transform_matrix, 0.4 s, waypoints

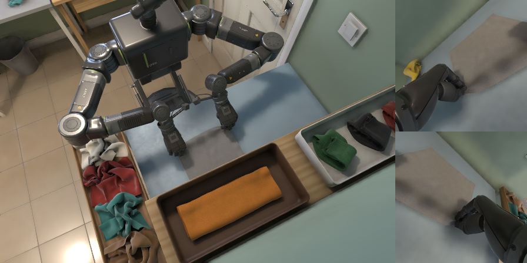R 476 -98 22, 2 0 -100, 100 2 2, 0, tips 16 36 125, 23 52 126, 4 52 126, -12 47 122, -28 49 109. L 470 121 22, 2 0 -100, -100 -2 -2, 0, tips 12 -44 123, 21 -48 125, 4 -49 124, -13 -47 122, -28 -49 109. Base. Camera 841 -172 1043, -36 16 -92, 46 89 -3
right matrix: -0.020 1.000 0.022 0.476 1.000 0.020 0.000 -0.098 -0.001 0.022 -1.000 0.022; gripper: 0.000; thumb: 0.016 0.036 0.125; index: 0.023 0.052 0.126; middle: 0.004 0.052 0.126; ring: -0.012 0.047 0.122; little: -0.028 0.049 0.109
left matrix: 0.021 -0.999 0.025 0.470 -1.000 -0.021 -0.003 0.121 0.004 -0.025 -1.000 0.022; gripper: 0.000; thumb: 0.012 -0.044 0.123; index: 0.021 -0.048 0.125; middle: 0.004 -0.049 0.124; ring: -0.013 -0.047 0.122; little: -0.028 -0.049 0.109
base: 0.000 0.000 0.000

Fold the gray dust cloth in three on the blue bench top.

right matrix: -0.022 1.000 0.005 0.477 1.000 0.022 -0.001 -0.099 -0.001 0.005 -1.000 0.034; thumb: 0.019 0.070 0.110; index: 0.019 0.032 0.117; middle: 0.004 0.043 0.121; little: -0.028 0.050 0.109
left matrix: 0.021 -1.000 0.011 0.471 -1.000 -0.021 0.002 0.121 -0.001 -0.011 -1.000 0.033; thumb: 0.019 -0.071 0.109; index: 0.019 -0.032 0.118; middle: 0.005 -0.043 0.121; ring: -0.013 -0.048 0.122
